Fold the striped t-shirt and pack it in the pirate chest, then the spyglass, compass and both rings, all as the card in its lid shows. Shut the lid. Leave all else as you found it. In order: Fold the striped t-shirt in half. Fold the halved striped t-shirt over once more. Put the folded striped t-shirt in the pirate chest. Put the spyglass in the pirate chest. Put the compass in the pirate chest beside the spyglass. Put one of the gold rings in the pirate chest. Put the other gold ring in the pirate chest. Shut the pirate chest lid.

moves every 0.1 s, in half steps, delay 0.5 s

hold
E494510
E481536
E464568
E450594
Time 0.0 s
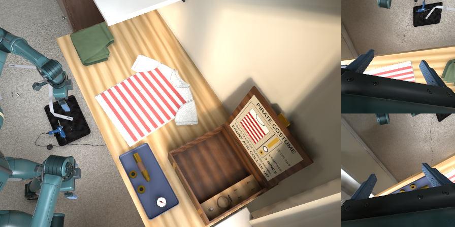C564 R420777310500600501487499599110e406733237 L399781401499600500486500599110e338738444

E446602
E453588
E469558
hold
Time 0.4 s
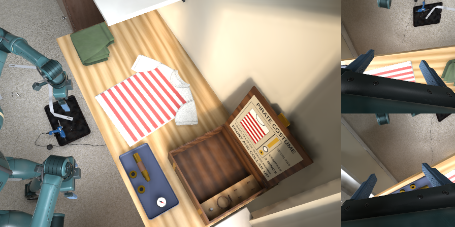C564 R420777310500600501487499599110e406733237 L399781401499600500486500599110e338738444

hold
hold
hold
hold
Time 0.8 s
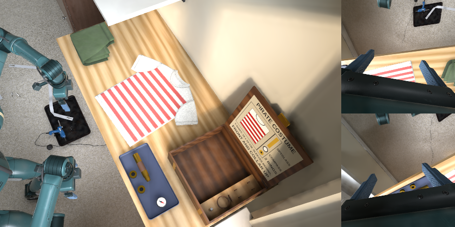C564 R420777310500600501487499599110e406733237 L399781401499600500486500599110e338738444

hold
R506502501500500498500 L499502492500492500500
R512502499500498498496 L498502482500484500496
R518504500500498496500 L498504469500474500500
R524506501501498494496 L494504463500468500500
R526506501501498494500 L495504459500464500500
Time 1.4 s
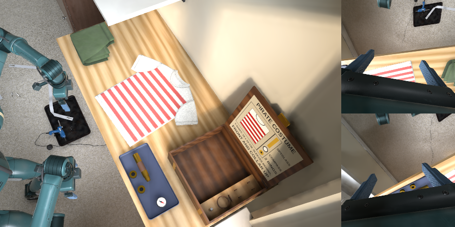C564 R420777310500600501487499599110e406733237 L399781401499600500486500599110e338738444

R528506501501498494500 L495506457500464500495
R528506501501498492500 L495506459500464500500
R526508501501498492495 L495506459498464500500e514478486
R526506501503498494500 L495504459498464500500
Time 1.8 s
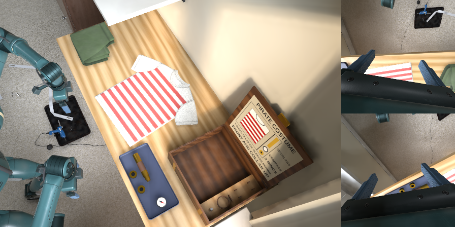C564 R422777310502600501486499599106e406733237 L398781398499600500475500597106e340737443

R526506501503498494500 L495504457500462500495
R528506501501498492500 L497504457500462500500
R528506501501498492495 L495506459498464500500
R526506501501498494500 L495506459498464500500
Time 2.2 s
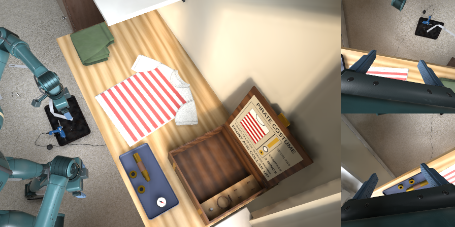C564 R428779311507600502484499599104e407734237 L397783389499600500451500587101e344734441

R526506501501498494500 L495506459500464500495
R526506501501496494500 L495504459500464500500e519472474
R526506501501498492495 L495504459498464500500
R526506501501498492500 L495504459500464498500
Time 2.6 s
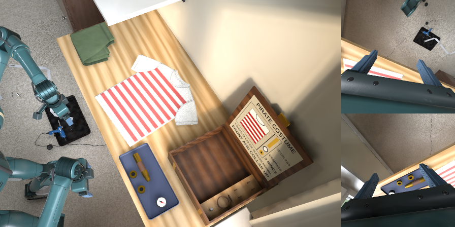C564 R434780311511599503483499598099e407735238 L396784380499600500429499570096e348728437

R526506501501498494500 L497506459500464500495
R528506501501498494500 L497506457498464500500
R528506501501498494495 L495506457498464500500
R526506501503496494500 L495504459500464500500e516472466
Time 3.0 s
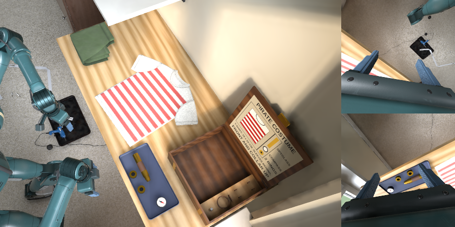C564 R440781312516599504481499598094e408736238 L395785371499600500413499549091e352724432

R526506501503496492500 L495504459500464500495e515470462
R526506501501498492500 L495506459500462500500
R526506501501498494495 L495506459498464500500
R526504501501498494500 L495504459498464500500
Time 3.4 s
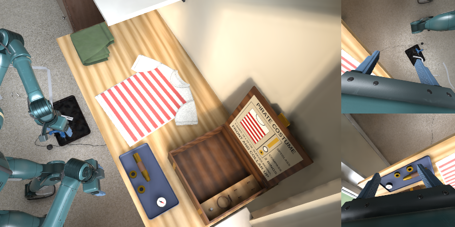C564 R445783312520598505479499598089e408737239 L395786362500600499403500523086e357719426

R526506501501498492500 L495504457500464500495
R526506501501498492500 L495504459500464500500
R526506501501498494495 L495506459500464500500
R526504501501498494500 L497506459498464500500e508476455
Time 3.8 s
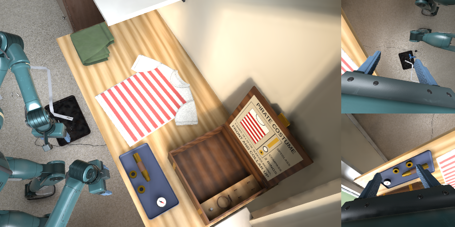C564 R451784312525597507477499597084e409739239 L394787354500600500400500496081e361713418

R526506501501498494500 L495506459498464500495
R528506501503498492500 L495504459500464498500
R526506501501498492496 L495504461500464500500
R520504500501498494500 L498504468500470500500
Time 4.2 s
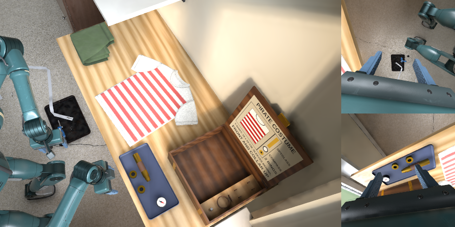C564 R457785313529595508476500597079e409740240 L393788345500600500405500470076e364709410

R516502502 L497504477500480500500
L497502488498490500500
hold
L500500500
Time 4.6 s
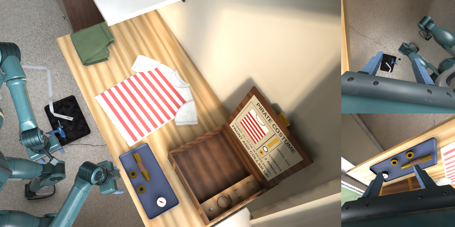C564 R462786313534594509474500597074e410741241 L392789336500600500416500445071e366704400

hold
hold
B505502503
B515505510
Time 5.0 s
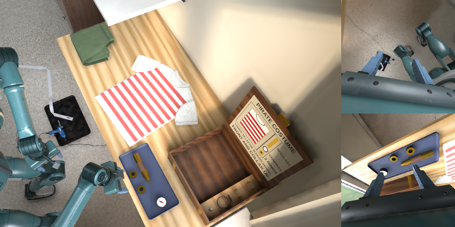C564 R466787313536593510473500596070e410742242 L391790331500600500426500432071e367702394

B526509517
B536512523
B544515528
B551518533
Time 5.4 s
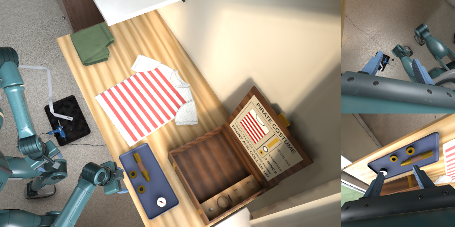C564 R466787314536593510473500596070e410742242 L391790331500600500427500432071e367702394

B557521537
B562522541
B563523542
B563523542
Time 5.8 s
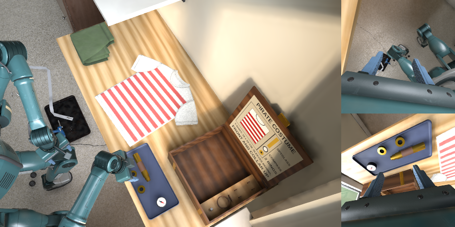C564 R477787327535593512468500595070e422742251 L401790341500600500430500428071e372702401

B562523540
B558521538
B553519535
B547517531
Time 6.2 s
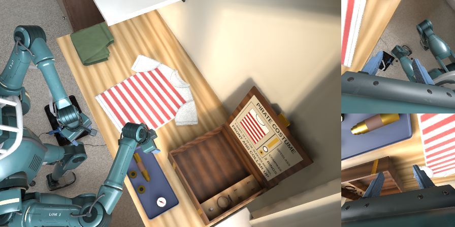C564 R497787358534593516457500590070e451742274 L421790363500600500439500421071e385702418

B539514526
B530510520
B519506513
B509503506
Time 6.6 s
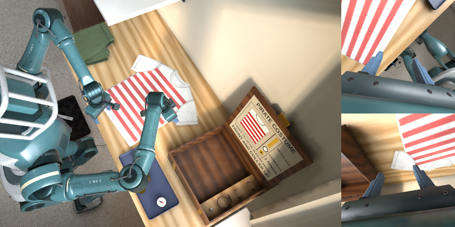C564 R515787393531593520447500585070e479742305 L439790388500600499449500414071e396702440

hold
hold
hold
hold
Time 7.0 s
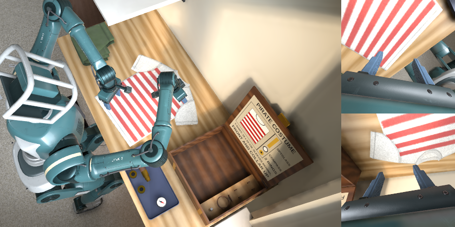C564 R523787415530593522441500581070e496742326 L448790404500600499455499411071e402702454

hold
R504500509 L502500492500492500497
R508502520500500500497 L502502483500484500500
R511506531 L503506472500474500496
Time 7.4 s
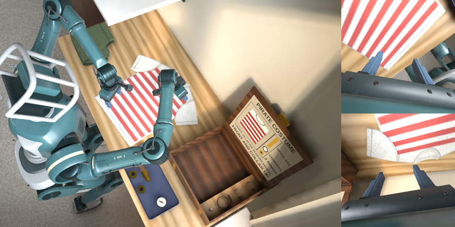C564 R524787416530593522441500580070e498742329 L448790405500600500455500410071e403702456

R515508535500500500496 L506508467500468500495
R517514536 L508512463500464500500
R515518535 L510518464500462500500
R516520533501500498500 L509522466498462499500
R515524531501500498495 L509524466498464499495
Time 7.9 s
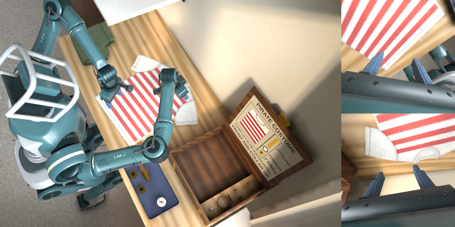C564 R525787418530593522441500580067e497742331 L448790404500600500461500408068e404701454

R516528529 L511524467500464500500
R518528525 L512528468500464500500
R517530523 L511530470500464500500
R517534520501498498495 L510532472500464500495
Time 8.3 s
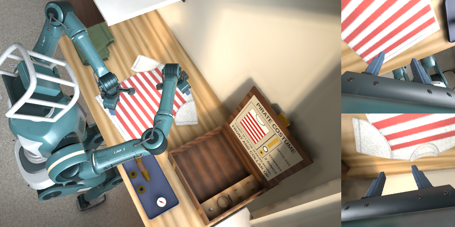C564 R528790426529593522441500580063e496744340 L450793396500600500486500401063e408699445

R516538517 L510534472498464499500
R518544514 L515540472498464499500
R518552514 L516550474500464500500e532522456
R519560512500500500497 L518556475500464500497e541534470
